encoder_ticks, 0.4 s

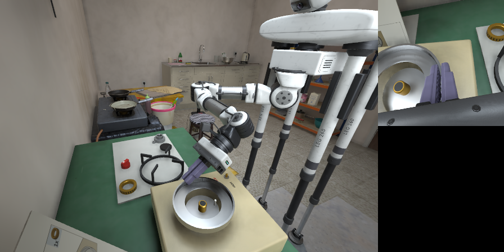R joints 48 86 -94 133 31 -83 -95, 757 118 126, 81 4 -59, 6 -100 1, 4. Torso joints 608. Base. Camera 937 440 471, -43 -79 -44, -88 47 3
2600,3028,980,3556,2397,1107,962,4,608,0,0,2048

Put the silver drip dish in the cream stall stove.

2601,3019,963,3553,2378,1114,966,0,608,0,0,2048
